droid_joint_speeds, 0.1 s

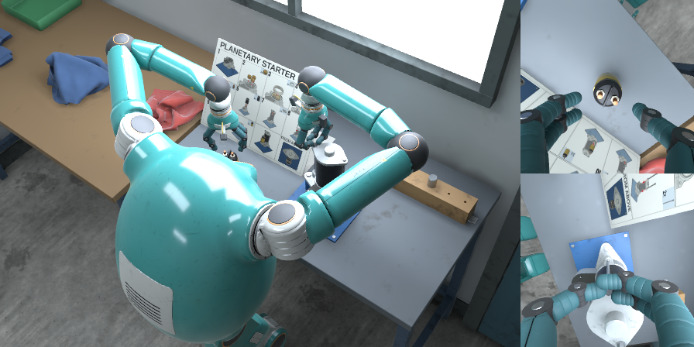R joints 101 47 -66 111 99 -95 95, 390 -49 222, 0 1 -100, 99 -13 0, 0, tips 0 -9 130, 12 -3 126, -12 11 132. L joints 84 78 -73 140 -92 81 -147, 308 210 121, 1 0 -100, -65 76 0, 62, tips 0 40 146, 12 -39 147, -12 -39 147. Torso joints 467. Base. Camera -500 -706 1465, 45 44 -78, 63 -77 -8

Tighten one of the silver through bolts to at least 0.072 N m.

[0.03, 0.04, -0.05, 0.00, 0.02, 0.04, 0.55, 1.00, 0.000, 0.000, 0.000, 0.000, 0.000, 0.000, 0.000, 0.000, 0.000, 0.00, -0.01, 0.00, 0.00, 0.00, 0.00, 0.01, 0.50, 0.000, 0.000, 0.000, 0.000, 0.000, 0.000, 0.000, 0.000, 0.000, 0.000, 0.000, 0.000, 0.00]
